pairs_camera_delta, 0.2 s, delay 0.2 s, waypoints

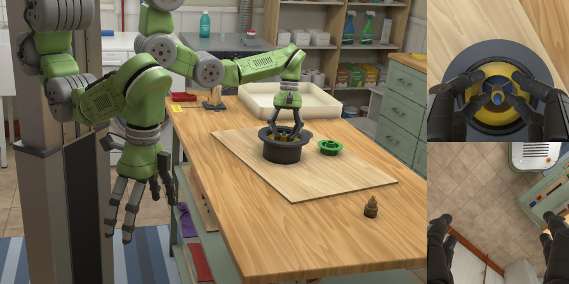R -130 132 914, -6 92 40, 45 -33 83, 126, tips 18 -74 147, 18 74 147, -18 74 147, -18 -74 147. L 234 -21 1644, -8 99 12, -99 -10 9, 37, tips 18 27 147, 18 -26 147, -18 -16 148, -18 16 148. Base. Camera 696, 5 -92 -39

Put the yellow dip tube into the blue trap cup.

R: position x=+2 y=-6 z=-6 rotation rx=-0.6 ry=+0.1 rz=-0.4 | L: position x=+0 y=+3 z=+2 rotation rx=+0.2 ry=+0.3 rz=+0.0 grip=+1 thumb thumb_x=+0 thumb_y=+0 thumb_z=+0 index index_x=+0 index_y=-1 index_z=+0 middle middle_x=+0 middle_y=+11 middle_z=-4 ring ring_x=+0 ring_y=-11 ring_z=-4 | base forward=+0 left=+0 turn_left=+0.1
